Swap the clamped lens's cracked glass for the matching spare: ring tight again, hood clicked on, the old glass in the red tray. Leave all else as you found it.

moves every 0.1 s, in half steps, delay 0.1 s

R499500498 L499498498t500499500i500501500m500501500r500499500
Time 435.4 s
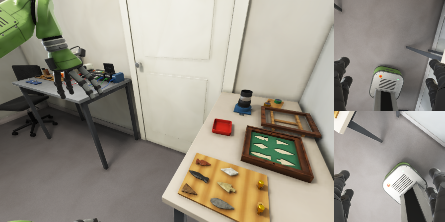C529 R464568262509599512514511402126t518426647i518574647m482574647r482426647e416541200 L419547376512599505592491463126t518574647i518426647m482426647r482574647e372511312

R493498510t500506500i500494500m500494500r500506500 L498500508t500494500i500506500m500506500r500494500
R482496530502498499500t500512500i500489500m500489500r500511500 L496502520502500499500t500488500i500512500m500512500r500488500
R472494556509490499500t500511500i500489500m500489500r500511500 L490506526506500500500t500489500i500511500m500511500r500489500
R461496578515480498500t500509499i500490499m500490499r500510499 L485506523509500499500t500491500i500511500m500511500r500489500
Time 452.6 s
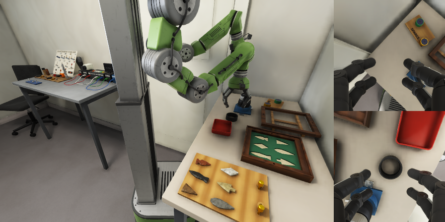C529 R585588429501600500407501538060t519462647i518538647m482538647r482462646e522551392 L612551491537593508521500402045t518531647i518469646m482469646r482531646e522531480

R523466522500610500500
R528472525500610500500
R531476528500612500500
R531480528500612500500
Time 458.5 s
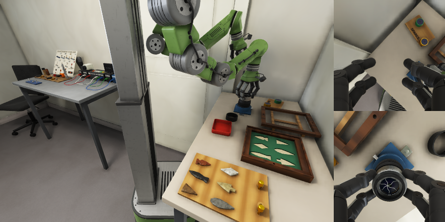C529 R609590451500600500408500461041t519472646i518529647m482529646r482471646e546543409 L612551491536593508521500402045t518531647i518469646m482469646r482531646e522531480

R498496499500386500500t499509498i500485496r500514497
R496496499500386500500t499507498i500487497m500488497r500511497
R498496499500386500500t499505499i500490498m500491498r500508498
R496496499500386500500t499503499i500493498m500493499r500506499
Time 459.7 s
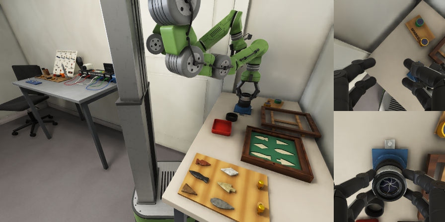C529 R609590451499600500591501459040t519472646i518528646m482528646r482471646e545535409 L612551491536593508521500402045t518531647i518469646m482469646r482531646e522531480

Ri500490498r500510498
hold
Rm500491498r500509498
Rt499505498i500492498m500493498r500508498
R496494499t499504499i499494499m499494499r499506499
Rt499503499m499495499
Rt500506499i499491498m499492498r499509498
Rm499491498
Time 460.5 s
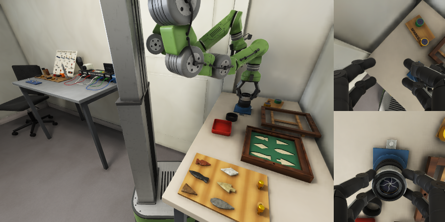C529 R609590451499600500592501460041t519472646i518528647m482529647r482471647e546535409 L612551491536593508521500402045t518531647i518469646m482469646r482531646e522531480

Ri499490498m499490498
Rt500504499i500493499m500493499r500507499
Rt500501500i500498500m500498500r500502500
R497496497500502500500t500499500i500501500m500501500r500499500
R499496498500508500500t500498500i500501500m500501500r500499500
R499496498500522500500t500498500i500502500m500502500r500498500
R499496498500556500500t500498500i500502500m500502500r500497500
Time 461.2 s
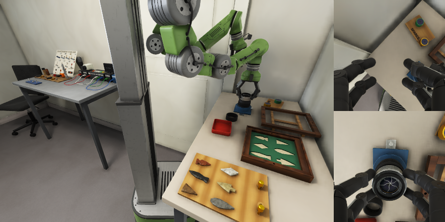C529 R609589451499600500589501454045t519469647i518531647m482531647r482469647e546535409 L612551491537593508521500402045t518531647i518469646m482469646r482531646e522531480

R497498497500592500500t500496500i500505500m500504500r500495500
R497500497500610500500t499496500
R499500498498614499500r500498500
R498500499498614499500
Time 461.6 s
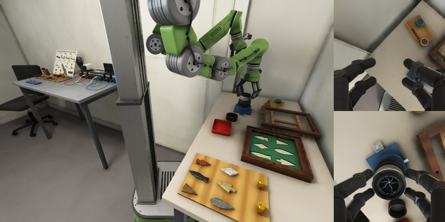C529 R609589451499600501547501412053t519466647i518535647m482534647r482465647e546537408 L612551491536593508521500402045t518531647i518469646m482469646r482531646e522531480

R498498499500614500500
R496498499500614500500
R497498497500616500500
R498500499500616500500
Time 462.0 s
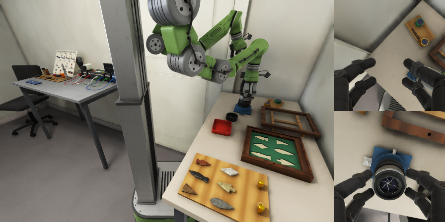C529 R609589451500600501468500405054t518465647i518535647m482534647r482465647e546540409 L612551491537593508521500402045t518531647i518469646m482469646r482531646e522531480

R499500498500616500500
R499498498498614499500
R498498499498614499500
R498498499500614500500
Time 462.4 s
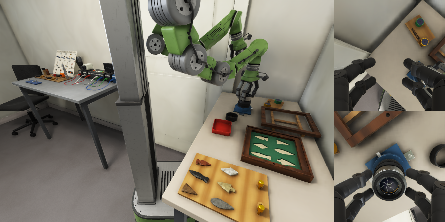C529 R610589451500600500409500459054t518465647i518535647m482534647r482465647e546542409 L612551491536593508521500402045t518531647i518469646m482469646r482531646e522531480

R496498499500616500500
R499498498500616500500
R499498498500614500500
R499498498500614500500
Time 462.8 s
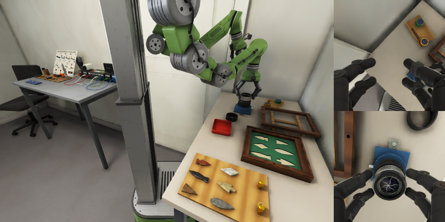C529 R609589451500600500408500539054t518465647i518535647m482534647r482465647e546544409 L612551491537593508521500402045t518531647i518469646m482469646r482531646e522531480

R498498499500614500500
R496500499500614500500
R496498499500614500500
R497498497500616500500
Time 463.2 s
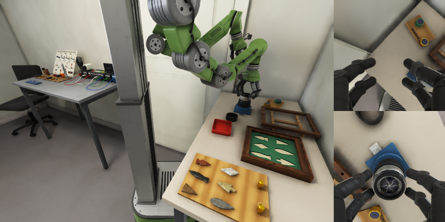C529 R609589451500600500465500594054t518465647i518535647m482534647r482465647e547546410 L612551491536593508521500402045t518531647i518469646m482469646r482531646e522531480

R499498498500616500500
R501498498500614500500
R499500498500614500500
R498498499500614500500
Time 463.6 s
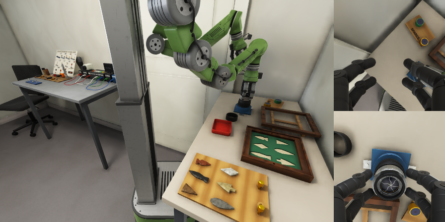C529 R610589451500600500544500590054t518465647i518535647m482534647r482465647e547547410 L612551491537593508521500402045t518531647i518469646m482469646r482531646e522531480

R496498499500616500500
R498498499500614500500
R499498498500614500500
R499498498500616500500
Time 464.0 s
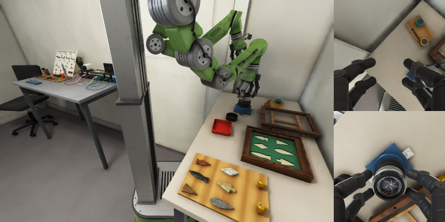C529 R609589451499600500595501530054t518465647i518535647m482534647r482465647e548547410 L612551491537593508521500402045t518531647i518469646m482469646r482531646e522531480

R497498497500608500500
R497498497500570500500
R497498497500528500500
hold
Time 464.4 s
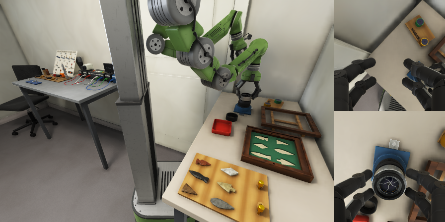C529 R609589451499600500595501469054t518465647i518535647m482534647r482465647e548548410 L612551491536593508521500402045t518531647i518469646m482469646r482531646e522531480

hold
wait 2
R498500499
hold
R498500499
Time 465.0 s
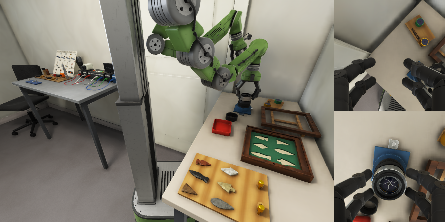C529 R609590451499600500595501469054t518465647i518535647m482534647r482465647e548548410 L612551491537593508521500402045t518531647i518469646m482469646r482531646e522531480

hold
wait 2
Rt500505500i500494500m500495500r500505500
hold
Rt500505500i500494500m500495500r500506500
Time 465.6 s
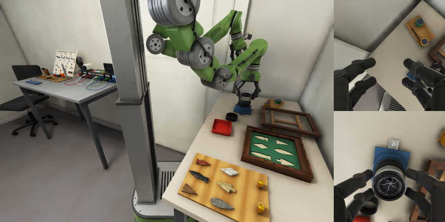C529 R609590451499600500595501469047t518469647i518531647m482531647r482468647e548548410 L612551491537593508521500402045t518531647i518469646m482469646r482531646e522531480

R497498497500492500500t500509498i500487497m500487497r500513497
R497498497500454500500t500517495i500476492m500475492r500525492
R499498498501412498500t500515496i500478493m500478493r500522493
R499498498501388498500t500510498i500484496m500484496r500515496
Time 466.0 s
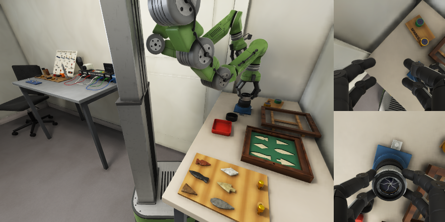C529 R609590451499600500599501489040t519472646i518528646m482528646r482472646e548548410 L612551491536593508521500402045t518531647i518469646m482469646r482531646e522531480

R497496497500384500500t499507498i500489497m500489497r500511497
R498496499500384500500t499505499i500492498m500492498r500508498
R498498499500384500500t499503499i500494499m500494499r500505499
R499498498500384500500t500503499i500495499m500495499r500505499
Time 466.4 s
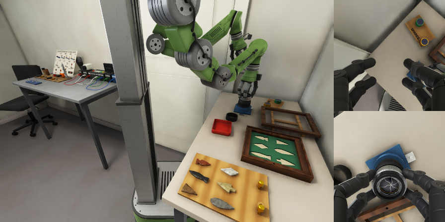C529 R609590451500600499569501573041t518471646i518528647m482529646r482471646e547547410 L612551491536593508521500402045t518531647i518469646m482469646r482531646e522531480

R497498497500384500500t500505499i500493499m500493499r500507499
R497498497500382500500t500507498i500489497m500489497r500511497
R499498498502382501500t500508498i500487497m500487497r500513497
R499498498502382501500i500488497m500488497r500512497
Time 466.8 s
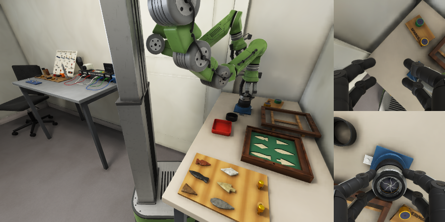C529 R609590451500600499503501600041t519472646i518529647m482529646r482471646e547546410 L612551491536593508521500402045t518531647i518469646m482469646r482531646e522531480

R499496498500384500500t499507498r500511497
R498496499500384500500t499506499i500489498m500489498r500510498
R498498499500384500500i500490498m500490498r500509498
R499496498501382498500i500490497
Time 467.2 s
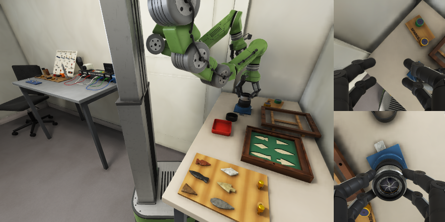C529 R609590451500600500429500570041t519472646i518528647m482528646r482472646e547545410 L612551491537593508521500402045t518531647i518469646m482469646r482531646e522531480

R497498497501382498500t500506499i500491498m500491498
R499498498500384500500t500505499i500492498m500492498r500507499e499496498
R499498498500384500500t500504499i500493498m500493498r500506499
R499498498500384500500t500503499i500494499m500494499
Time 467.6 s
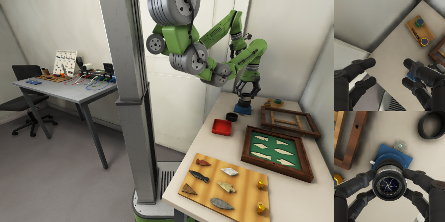C529 R609590451501600500400501495041t519472646i518529647m482529647r482471646e546544409 L612551491537593508521500402045t518531647i518469646m482469646r482531646e522531480

R499498498500382500500r500505499
R499498498500384500500t499504499i500492498m500493498r500507499
R497498497500384500500t499506498i500490497m500490497r500509498
R497496497500384500500i500489497m500489497r500510497
